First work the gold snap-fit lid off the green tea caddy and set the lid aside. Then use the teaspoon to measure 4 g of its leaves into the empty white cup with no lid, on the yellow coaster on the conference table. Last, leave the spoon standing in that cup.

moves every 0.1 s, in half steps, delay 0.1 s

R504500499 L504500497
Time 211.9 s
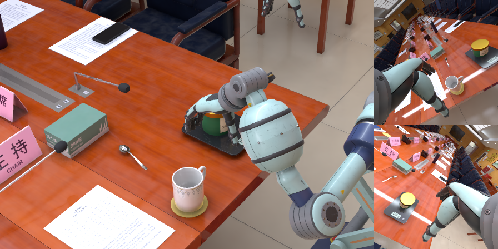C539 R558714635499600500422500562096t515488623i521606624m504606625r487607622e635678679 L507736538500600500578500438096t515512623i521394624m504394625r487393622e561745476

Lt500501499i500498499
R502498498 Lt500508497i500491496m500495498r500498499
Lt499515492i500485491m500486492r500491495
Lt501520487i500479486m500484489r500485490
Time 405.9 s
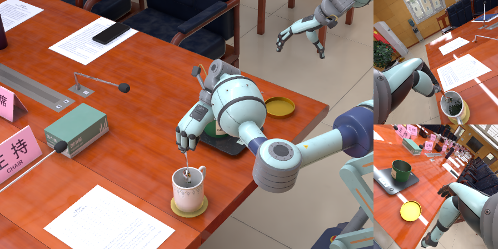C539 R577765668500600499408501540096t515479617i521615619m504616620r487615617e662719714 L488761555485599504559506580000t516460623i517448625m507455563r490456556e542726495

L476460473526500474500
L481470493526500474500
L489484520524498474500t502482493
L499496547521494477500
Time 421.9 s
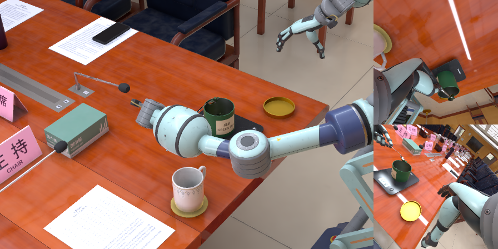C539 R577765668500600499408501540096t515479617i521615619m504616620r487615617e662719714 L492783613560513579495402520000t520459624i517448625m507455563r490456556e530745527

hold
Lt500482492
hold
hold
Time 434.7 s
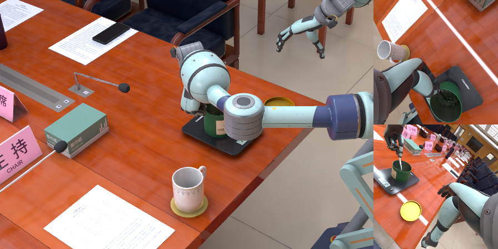C539 R577765668500600499408501540096t515479617i521615619m504616620r487615617e662719714 L500786627544579543545439565000t513461624i517449625m507455563r490458557e528731545

hold
hold
hold
hold
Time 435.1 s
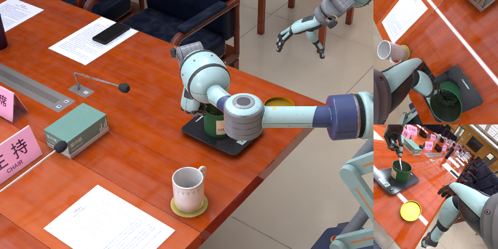C539 R577765668500600499408501540096t515479617i521615619m504616620r487615617e662719714 L500786627544579543545439565000t513461624i517449625m507455563r490458557e528731545

hold
hold
hold
Lt507482493i503516493r500499499
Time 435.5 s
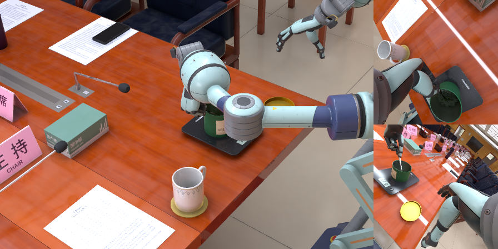C539 R577765668500600499408501540096t515479617i521615619m504616620r487615617e662719714 L500786627544579543545439565000t513461624i517449625m507455563r490458557e528731545

hold
hold
hold
hold
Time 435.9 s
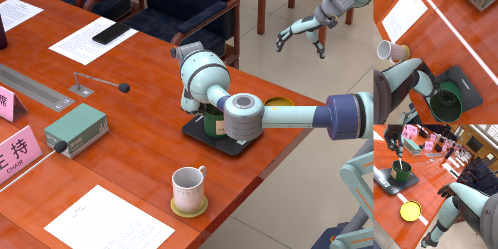C539 R577765668500600499408501540096t515479617i521615619m504616620r487615617e662719714 L500786627544579543545439565000t514461624i517449625m507455563r490457556e528731545

hold
hold
hold
hold
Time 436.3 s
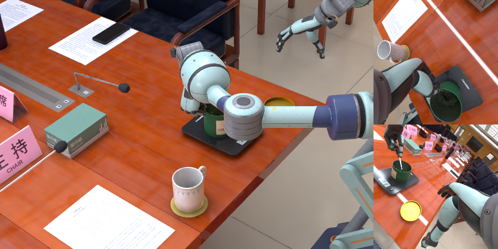C539 R577765668500600499408501540096t515479617i521615619m504616620r487615617e662719714 L500786627544579543545439565000t515461624i517449625m507455563r490457556e528731545

L500488484496488501500
L498478472492476501500
L499474470492472501500
L502474473490472502500
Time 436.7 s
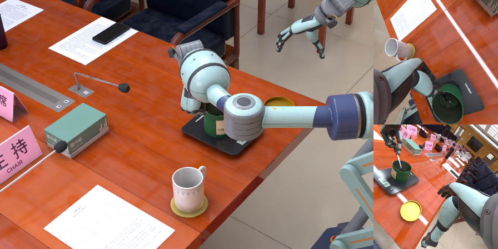C539 R577765668500600499408501540096t515479617i521615619m504616620r487615617e662719714 L499784623538581545537442573000t515461624i517449625m507455563r490457556e528730544

L504474485485476508500
L510476496480480517500t507483493i503515493
L515478506477484522500
L516482510477486520500e505482560
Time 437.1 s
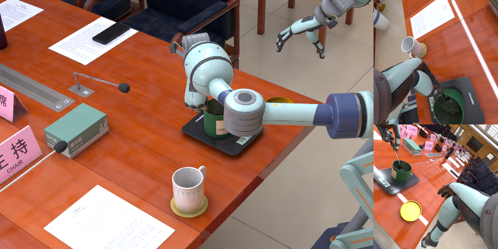C539 R577765668500600499408501540096t515479617i521615619m504616620r487615617e662719714 L499779621523589540528454585000t515461624i517449625m507455563r490457556e528727544

L516500512484490515500e505492556
L514518512491494507500e505508544
L511528506500498498500e501520534
L509526503509500493500
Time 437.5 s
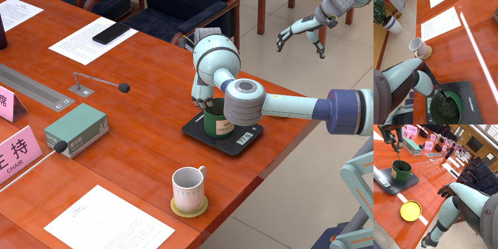C539 R577765668500600499408501540096t515479617i521615619m504616620r487615617e662719715 L501781623512594532526466590000t516460624i517449625m507455563r490457556e528724551

L506522501516500487500
L506516501518500487500
L507512505515500490500
L511506508509500493500
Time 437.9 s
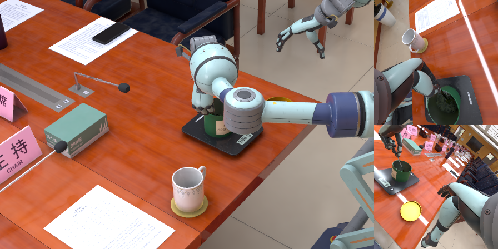C539 R577765668500600499408501540096t515479617i521615619m504616620r487615617e662719715 L503785625520589542522454586000t516460624i517448625m507455563r490457556e528728548

L514504512505500495500
L514502512504500497500
L509500507t504484493
L504498499504500497500
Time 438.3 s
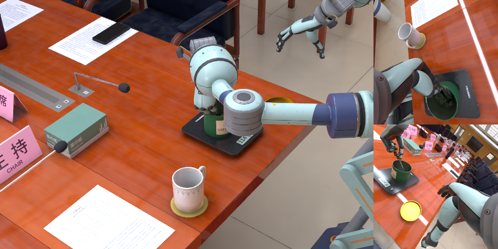C539 R577765668500600499408501540096t515479617i521615619m504616620r487615617e662719715 L505786628523586545521450584000t516460624i517448625m507455563r490457556e528730548

L496502488513500490500
L486506478524500482500
L481506469532500475500
L479506467538502470500
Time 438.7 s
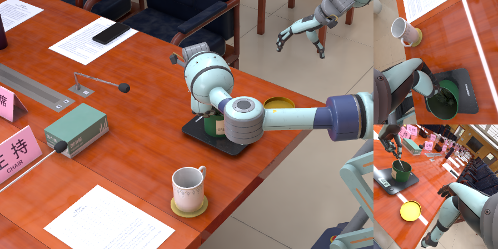C539 R577765668500600499408501540096t515479617i521615619m504616620r487615617e662719715 L504787626529580553517442579000t516461623i517449625m507455563r490457556e528732543

L479508467541500467500
L481508467541500467500
L481508469538500470500
L482504473532502475500e504528512
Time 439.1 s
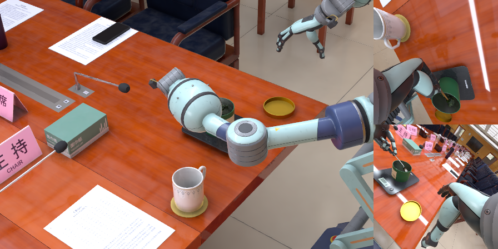C539 R577765668500600499408501540096t515479617i521615619m504616620r487615617e662719715 L498788619547548574497417555000t516461623i517449625m507455563r490457556e529739532

L484494476525504480500e498518529
L487484480520506483500e496510541
L489482483518506485500
L490482485514506488500
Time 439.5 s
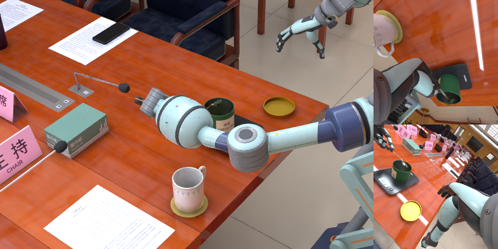C539 R577765668500600499408501540096t515479617i521615619m504616620r487615617e662719715 L494786615555525579485409540000t516461623i517449625m507455563r490457556e529743530

L496488490509504493500
Lt503483494
hold
L504498497
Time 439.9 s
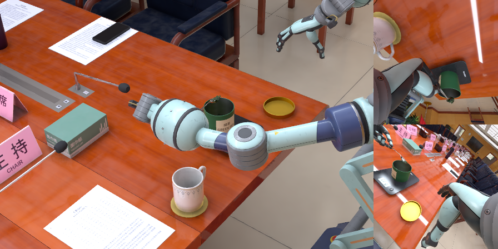C539 R577765668500600499408501540096t515479617i521615619m504616620r487615617e662719714 L493783614558518579481408535000t516461623i517449625m507455563r490457556e529744533

hold
hold
hold
hold
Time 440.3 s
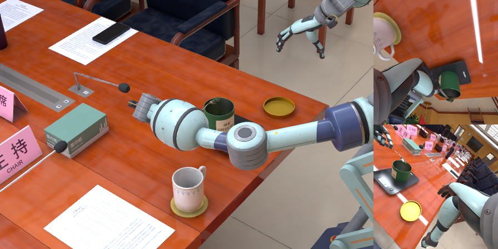C539 R577765668500600499408501540096t515479617i521615619m504616620r487615617e662719714 L493784614558518579481408535000t516461624i517449625m507455563r490457556e529744533

hold
hold
hold
L498500490509502509500
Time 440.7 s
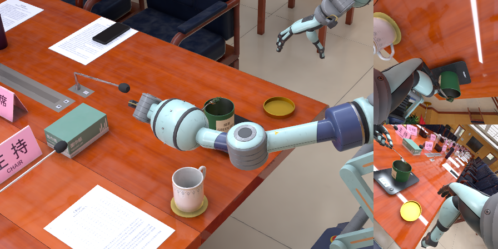C539 R577765668500600499408501540096t515479617i521615619m504616620r487615617e662719714 L493783614558518579481408535000t516461624i517449625m507455563r490457556e529744533

L493500483519506517500
L491500479521508519500
L491498479519508519500
L491498467514504514500
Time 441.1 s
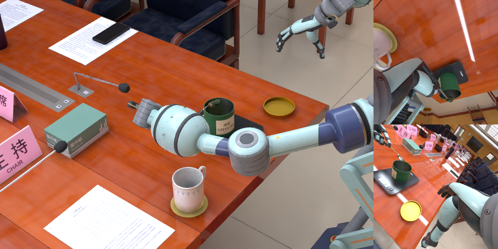C539 R577765668500600499408501540096t515479617i521615619m504616620r487615617e662719714 L490784611560515579494403523000t515461624i517449625m507455563r490457556e530745529

L492498449509498509500
L491496427505492503500
L492496410500490502500
L491496406500488500500
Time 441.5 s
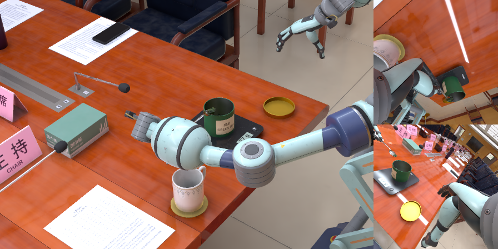C539 R577765668500600499408501540096t515479617i521615619m504616620r487615617e662719714 L487784598557514581499402518000t515461624i517449625m507455563r490457556e532745519

L492496408500488500500
L492498408498490500500
L492498408498490500500
L492496408500488500500e509490480
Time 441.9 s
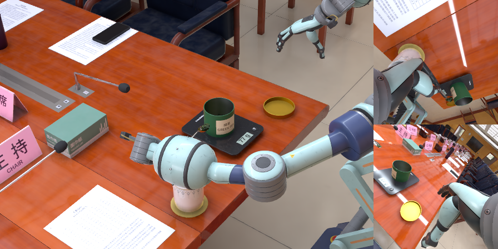C539 R577765668500600499408501540096t515479617i521615619m504616620r487615617e662719714 L484783578550515585498402519000t515461624i517449625m507455563r490457556e537743506

L494496408500488502500
L492496408498490502500
L492498410498490500500
L492498412500488500500
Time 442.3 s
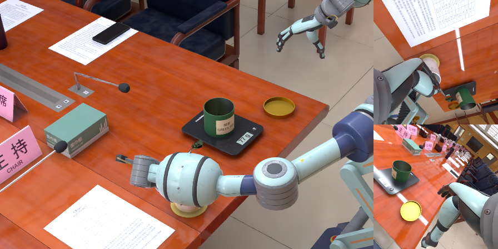C539 R577765668500600499408501540096t515479617i521615619m504616620r487615617e662719715 L481783558542516589497402520000t515461624i517449625m507455563r490457556e542740496

L494498410500488500500
L494498410498490500500
L495494416496490503500
L495486440489494508500
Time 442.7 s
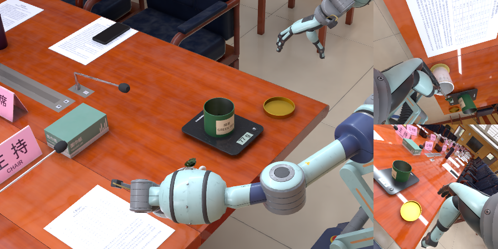C539 R577765668500600499408501540096t515479617i521615619m504616620r487615617e662719715 L478782539534517592495402520000t515461624i517449625m507455563r490457556e545738491

L496478464480500513500
L496470490472506516500
L499466506468508517500
L500466514466508517500
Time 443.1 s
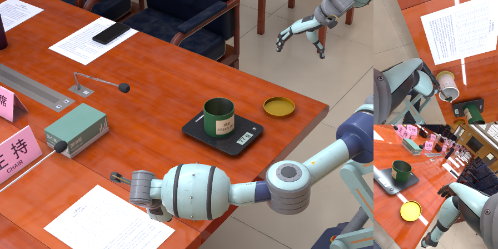C539 R577765668500600499408501540096t515479617i521615619m504616620r487615617e662719715 L476778532532536588506407536000t515461624i517449625m507455563r490457556e547735488

L503468518467508519500
L505470519467508519500
L507470521469508519500
L508472525468510517500
